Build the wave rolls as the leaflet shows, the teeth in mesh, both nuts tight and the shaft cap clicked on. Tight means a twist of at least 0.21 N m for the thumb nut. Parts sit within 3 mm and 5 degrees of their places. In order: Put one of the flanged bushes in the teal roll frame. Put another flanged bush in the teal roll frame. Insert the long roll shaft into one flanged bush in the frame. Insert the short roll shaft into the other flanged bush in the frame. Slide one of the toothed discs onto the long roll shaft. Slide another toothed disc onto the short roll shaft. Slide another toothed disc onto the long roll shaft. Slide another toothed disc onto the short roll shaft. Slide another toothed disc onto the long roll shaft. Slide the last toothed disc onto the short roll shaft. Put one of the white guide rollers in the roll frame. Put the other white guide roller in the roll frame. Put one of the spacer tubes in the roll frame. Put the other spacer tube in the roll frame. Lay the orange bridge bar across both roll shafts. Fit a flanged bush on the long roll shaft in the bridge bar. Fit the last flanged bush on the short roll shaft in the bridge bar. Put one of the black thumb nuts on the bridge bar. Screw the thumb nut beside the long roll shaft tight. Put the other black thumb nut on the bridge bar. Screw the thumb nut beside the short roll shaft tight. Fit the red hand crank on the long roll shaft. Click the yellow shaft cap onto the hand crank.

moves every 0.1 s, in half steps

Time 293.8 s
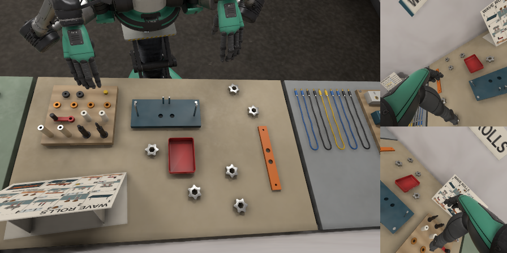C566 R440651356500600501525501403096t515488623i521606624m504606625r487607622l472604602e382664401 L540642382499600500474500597096t515512623i521394624m504394625r487393622l472396602e577654446

hold
R500494502 L500494502
R499480504e495474509 L499482504e495486503
R499466504498500500500e487454518 L499464506498500500500e493470505
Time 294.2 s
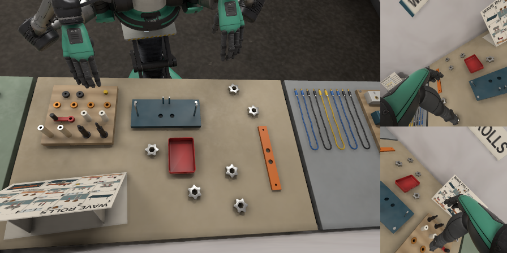C566 R441648356500600501526501403096t515488623i521606624m504606625r487607622l472604602e382663402 L540639382499600500474500597096t515512623i521394624m504394625r487393622l472396602e577653446

R497450506e489442521 L497450506e489460506
R497450506e498446516 L497450506e488460500
R500446502e498442516 L500448502e485458504
R502464500e496454516 L502462498e491466505
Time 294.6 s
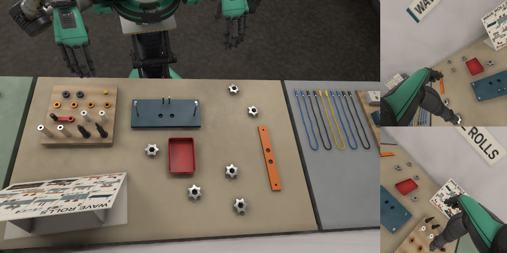C566 R440637357500600500526500403096t515488623i521606624m504606625r487607622l472604602e381650406 L540629383499600499474500597096t515512623i521394624m504394625r487393622l472396602e574644447

R500464498e496456514 L500464498e491466505
R500460498e498454514 L500462500e493462505
R500458500e498450514 L500458502e491462505
R500454502e498448514 L500454500e489458504
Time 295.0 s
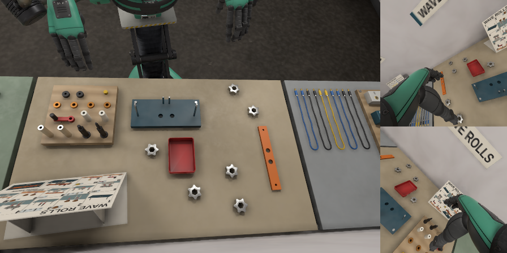C566 R440629357500600500526500403096t515488623i521606624m504606625r487607622l472604602e380640408 L540620383499600499474500597096t515512623i521394624m504394625r487393622l472396602e572636448

R500454500e498446514 L500454500e489458504
R500458498e498450512 L500458498e490460502
R500462498e496452512 L500462498e491462503
R500460498e499452510 L501460496e491462503
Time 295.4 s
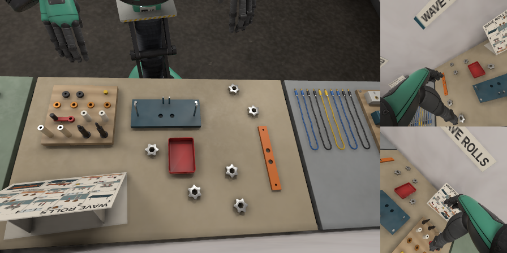C566 R440620357500600500526500403096t515488623i521606624m504606625r487607622l472604602e380630411 L540611383499600500474500597096t515512623i521394624m504394625r487393622l472396602e570628449

R500462498e496452512 L500464498e493462503
R500474498e494460511 L500474498e499468504
R500490498502500500500e495476507 L500490498502500500500
Re500490502
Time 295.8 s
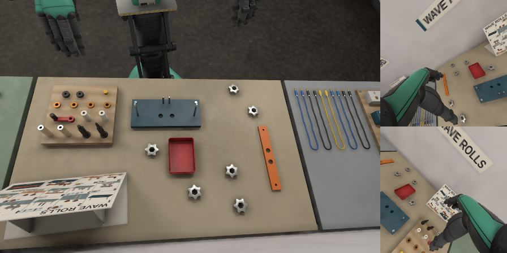C566 R440616357500600501526501403096t515488623i521606624m504606625r487607622l472604602e379622413 L540607382499600500474499597096t515512623i521394624m504394625r487393622l472396602e569621450

hold
hold
L500494500
hold
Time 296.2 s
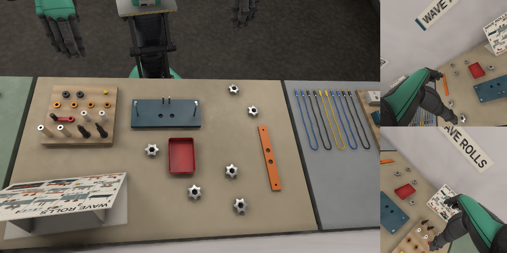C566 R441616356500600501526501403096t515488623i521606624m504606625r487607622l472604602e379622413 L540607382499600501474499597096t515512623i521394624m504394625r487393622l472396602e569622450

R502498502
R506500503501500496500
R516504502502498488500
R525508506505496481500
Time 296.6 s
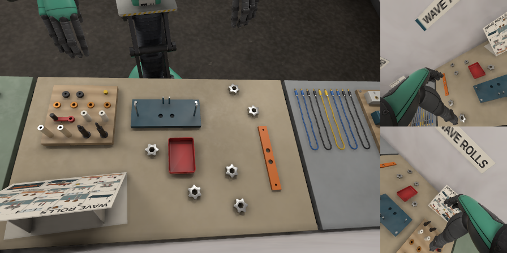C566 R443617357505600502527500404096t515488623i521606624m504606625r487607622l472604602e379622413 L540607382499600500474499597096t515512623i521394624m504394625r487393622l472396602e569621450

R535508509508496475500e491512503
R542506514511496467500e490514502
R550504520516496460500e487516504
R557504525521496453500e485524506
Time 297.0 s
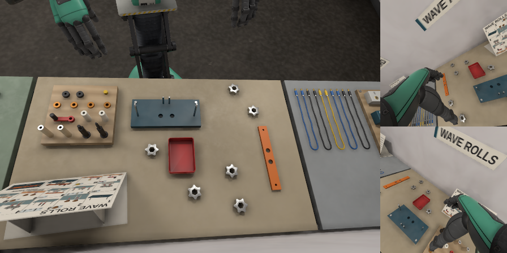C566 R453618360529595511530502405096t515488623i521606624m504606625r487607622l472604602e377625413 L540607382499600500474499597096t515512623i521394624m504394625r487393622l472396602e569621450

R562496532526496445500e485526506
R565486538534498438500e483530508
R562472544543500432500e480526511
R558458547551500427500e480530511
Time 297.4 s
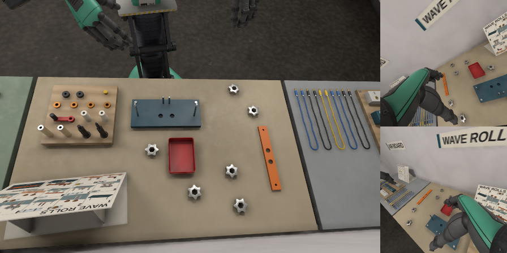C566 R468613369566567533534513407096t515488623i521606624m504606625r487607622l472604602e374631415 L540607382499600501474499597096t515512623i521394624m504394625r487393622l472396602e569621450

R546442547560502422500e478530515
R532432541570504422500e478536515
R516414531581506419500e475530520
R498410516593504417500e474532522
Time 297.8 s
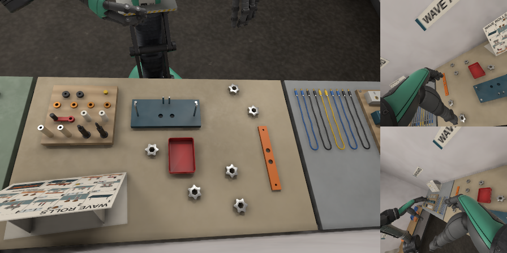C566 R475596377588500548545537419096t515488623i521606624m504606625r487607622l472604602e369637418 L540607382499600501474499597096t515512623i521394624m504394625r487393622l472396602e569621450

R476408496602504416500e472532526
R456416471609502417500e474526524
R439428448617500418500
R429450431621498419500
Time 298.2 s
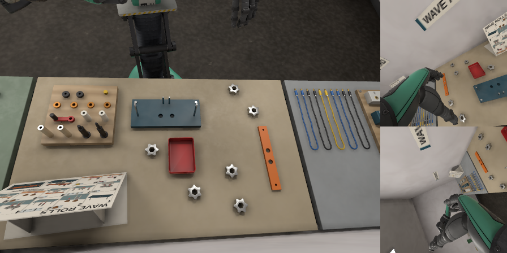C566 R465576369564425513572554457096t515488623i521606624m504606625r487607622l472604602e364643423 L540607382499600500474499597096t515512623i521394624m504394625r487393622l472396602e569621450

R429474421621494419500
R440502416617490420500
R456526419613486424500
R475552425608482427500
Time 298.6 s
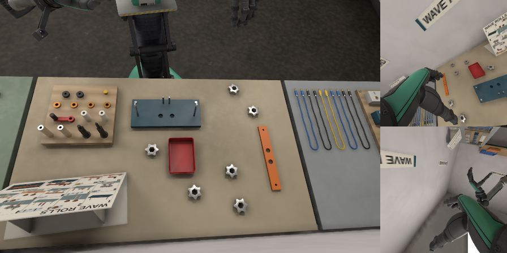C566 R451578350519418446597523499096t515488623i521606624m504606625r487607622l472604602e363649425 L540607382499600500474499597096t515512623i521394624m504394625r487393622l472396602e569621450

R493576436607478433500e530558490
R508600449606476439500e535566493
R521620465607474447500e537568497
R531632484606472453500e536566503
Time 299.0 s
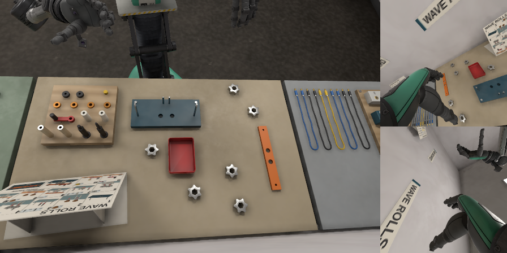C566 R453602338509474404595474516096t515488623i521606624m504606625r487607622l472604602e369662424 L540607382499600500474499597096t515512623i521394624m504394625r487393622l472396602e569621450

R535640507605470461500e533566511
R532648527604470469500e527564520
R518658545602474481500e515560533
R490664555598480494500e500550542
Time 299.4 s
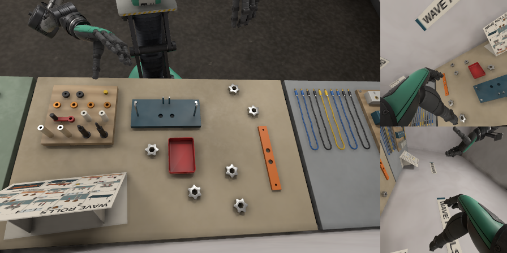C566 R459637345528542414585448503096t515488623i521606624m504606625r487607622l472604602e374675429 L540607382499600500474499597096t515512623i521394624m504394625r487393622l472396602e569621450

R459660559588488509500e484536550
R438650562576494519500e474524553
R431634567567496524500e470514550
R432616573561496523500e471508546
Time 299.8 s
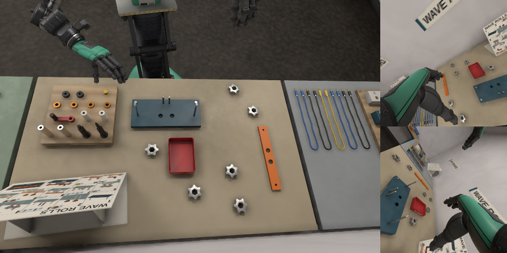C566 R446669360524583449591463483096t515488623i521606624m504606625r487607622l472604602e370681440 L540607382499600500474499597096t515512623i521394624m504394625r487393622l472396602e569621450

R436596575555496522500e473502543
R440578576549494522500e476498537
R445562571541494520500e479496531
R450548563536494517500e480496525
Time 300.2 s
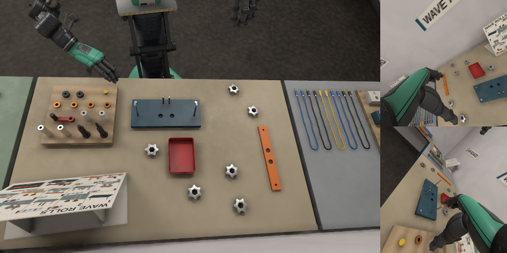C566 R434685377514597480596482477096t515488623i521606624m504606625r487607622l472604602e365682449 L540607382499600500474499597096t515512623i521394624m504394625r487393622l472396602e569621450

R457536556530496515500e483492522
R467526546526496514500e487494516
R475518535519496511500
R480512523513498508500
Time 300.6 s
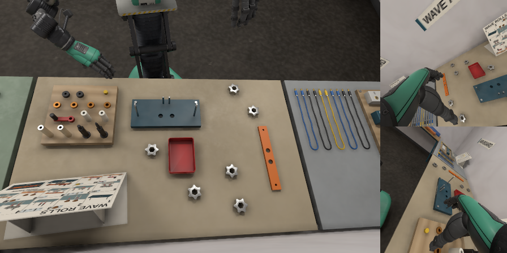C566 R427690387506600497597493478096t515488623i521606624m504606625r487607622l472604602e362682453 L540607382499600500474499597096t515512623i521394624m504394625r487393622l472396602e569621450

R490506513
R495502503
hold
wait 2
B502502498
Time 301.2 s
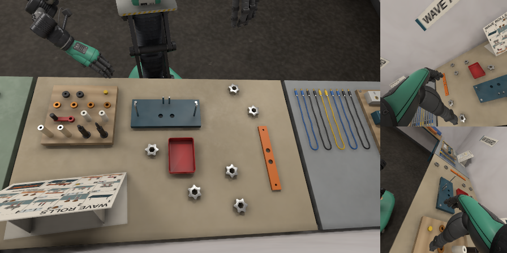C566 R426691388505600498597495478096t515488623i521606624m504606625r487607622l472604602e361681454 L540607382499600500474499597096t515512623i521394624m504394625r487393622l472396602e569621450

B507506492
R502498498502498500500 B514511484
B521517476
B527522470
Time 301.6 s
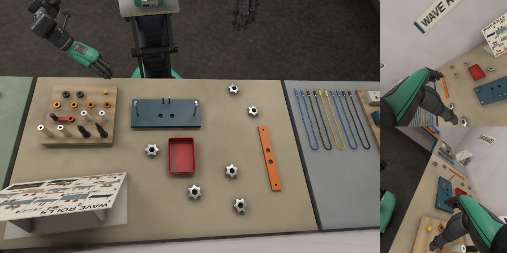C566 R427690386505600499597495475096t515488623i521606624m504606625r487607622l472604602e365681454 L540607376499600500478500598096t515512623i521394624m504394625r487393622l472396602e573621442

B533526464
B537529459
B541532454
B542533452
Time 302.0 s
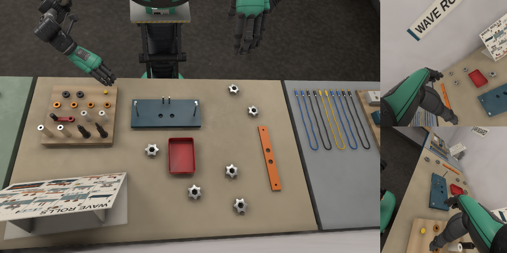C566 R430691380505600498593495464096t515488623i521606624m504606625r487607622l472604602e376681454 L541607356499600500490499599096t515512623i521394624m504394625r487393622l472396602e581621418

B543533452
B542532454
B540531456
B536529459
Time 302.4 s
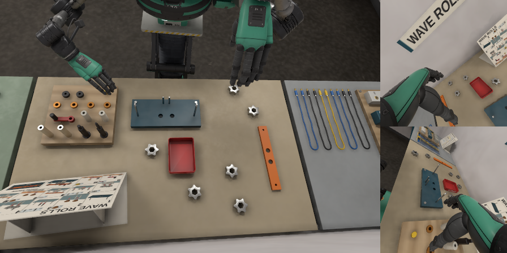C566 R432691371505600498587495452096t515488623i521606624m504606625r487607622l472604602e388681453 L539607333499600501503499600096t515512623i521394624m504394625r487393622l472396602e586621390

B532525465
B526520472
B519515479
B511510486
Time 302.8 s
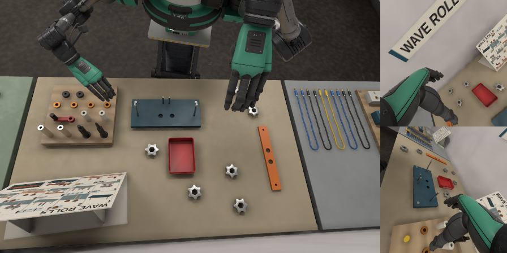C566 R433691366504600498583495444096t515488623i521606624m504606625r487607622l472604602e396681451 L536608318499600501512499599096t515512623i521394624m504394625r487393622l472396602e588621371

hold
hold
hold
hold
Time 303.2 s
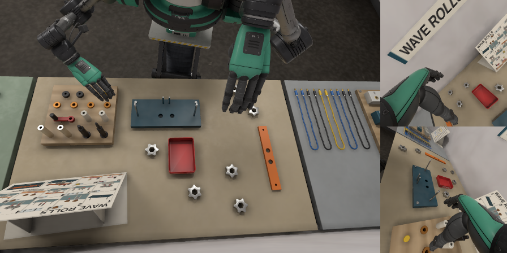C566 R432690366504600497582495443096t515488623i521606624m504606625r487607622l472604602e397681451 L535607318499600501513499599096t515512623i521394624m504394625r487393622l472396602e588621369

hold
hold
hold
hold
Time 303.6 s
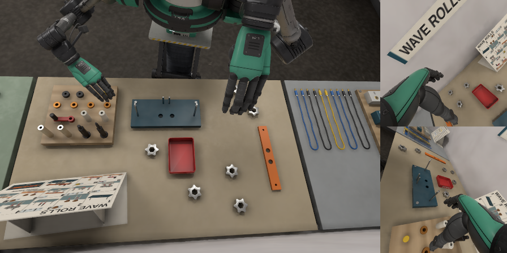C566 R432691366504600497582495443096t515488623i521606624m504606625r487607622l472604602e397681451 L535607317499600501513499599096t515512623i521394624m504394625r487393622l472396602e588621369

hold
hold
hold
Rm500498500
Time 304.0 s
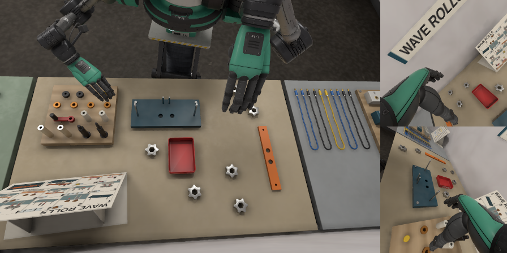C566 R432691366504600497582495443096t515488623i521606624m504606625r487607622l472604602e397681451 L535607317499600501513499599096t515512623i521394624m504394625r487393622l472396602e588621369

Ri498500500m500481499r500489501l500498501
Ri496500500m500456485r500458494l502476507
Ri495500500m502445462r502436467l506446496
Rm502458456r503449447l507439468
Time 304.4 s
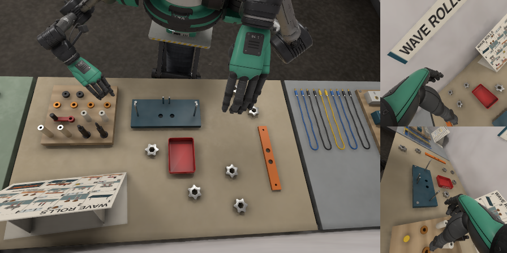C566 R432691366504600497582495443081t515488623i517606624m504562610r488563614l474578609e397681451 L535607317499600501513499599096t515512623i521394624m504394625r487393622l472396602e588621369

Ri498500500m502482469r502476456l504462454
Rl502488463
Rm500499494r500500496l500500483
Ri500499500m500500495r500501495l501500494
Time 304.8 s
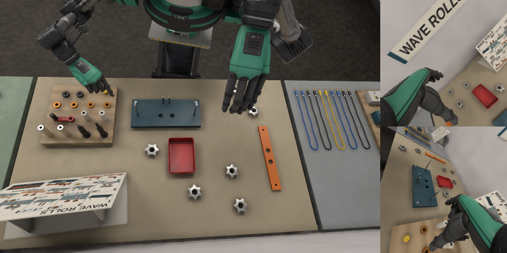C566 R432691366504600497582495443072t515488623i516605624m506544578r490539570l479539562e397681451 L535607317499600501513499599096t515512623i521394624m504394625r487393622l472396602e588621369

R500500500t500506501i500494501 L506498501498504500500
R500502500t500511501i500489501 L514498499494508501500e522504507
R500508500t500512501i500486498r500500499 L525508500490516502500e545512516
R502514500t500511499i500486492 L536524504486522503500e571522528
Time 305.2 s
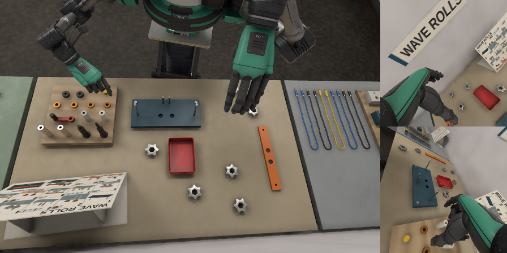C566 R432691366504600497582495443056t515498624i516593625m506544574r490540566l479539559e397681452 L538607317498600497519503598096t515512623i521394624m504394625r487393622l472396602e593622371

R502522500t500511494i500486485 L547546507484528504500e590538542
R501524498t500513485i500488485 L553556514483530506500e598554554
R500528500t501511484i501490491 L556564526483532508500e599564568
R500532500t501508488i501497497 L556570536483534508500
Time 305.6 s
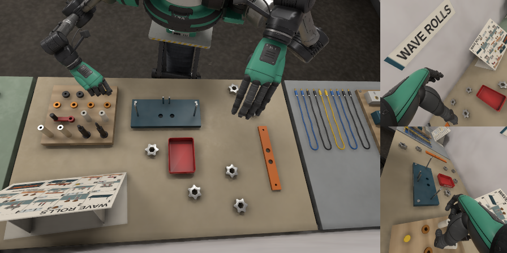C566 R432697366504600497582495443031t516514612i516576608m506544574r490540566l479539559e399683453 L548618320493599485538516591096t515512623i521394624m504394625r487393622l472396602e612633381

R500534498i500498500 L558574543483534508500
R500538498t500503498 L557578550484534510500
R500538500i500499499 L555578555486532512500
R500536500t500504499i501496498m500500499r500500499l500501499 L547572557488528511500
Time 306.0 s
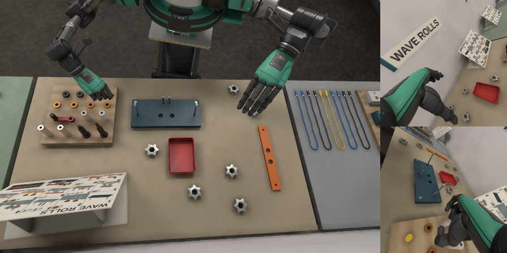C566 R432704365504600497582495443026t516518606i516574608m506544574r490540566l479539559e400685455 L559634329482596476557530577096t515512623i521394624m504394625r487393622l472396602e633638410

R500534500t500502500i500499500m501500500r501500500l500501500 L543568557490526509500e534400673
R500536498i500498500m500500499r500500499 L543572559492524510500e509426648
R498536499i500502501m500500501r500500501l500500501 L548576562491524513500
R500534498i500501500 L548582562491522515500
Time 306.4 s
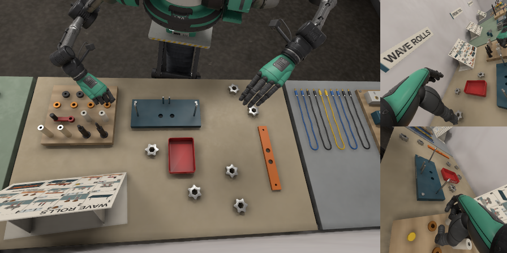C566 R432712365504600497582495443022t516521606i517572607m506544574r490540566l479540559e402686457 L567649341472592473567539563096t515512623i521394624m504394625r487393622l472396602e636623442

R502528500 L546584561493522512500
R502524500 L539586560495520512500
R500522500 L534586555494518510500e492544551
R500520500 L525582543496514507500e494552536
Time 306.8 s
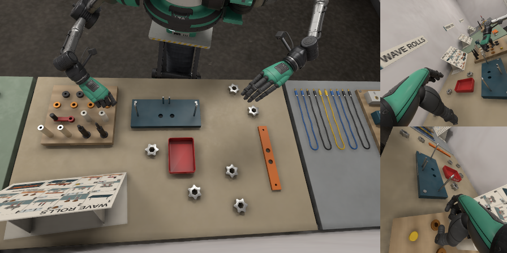C566 R432717365504600497582495443023t516521606i517573607m506544575r490540567l479539560e403687458 L576667354461588472571548551096t515512623i521394624m504394625r487393622l472396602e634628457

R500516500 L518572531497512505500e497546519
R500512498 L511556518e498528509
R500510500 L504540507e500514498
R500506500 L500520502
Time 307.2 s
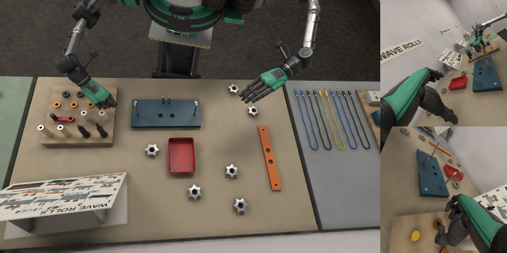C566 R432720365504600498582495443023t516521606i517573607m506544575r490540567l479539560e404688458 L578679358457586473573551547096t515512623i521394624m504394625r487393622l472396602e634635460

hold
hold
hold
hold
R498500500
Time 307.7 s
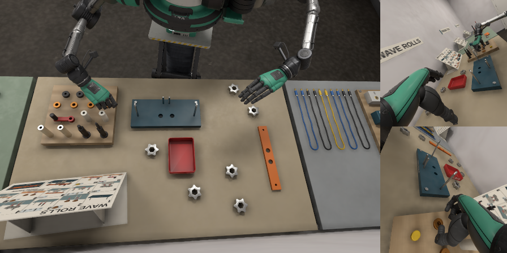C566 R432721365504600497582495443023t516521606i517573607m506544575r490540567l479539560e404688459 L578680358458587473573550547096t515512623i521394624m504394625r487393622l472396602e634635460

R496502501
R494506501
R494508501
R494508501
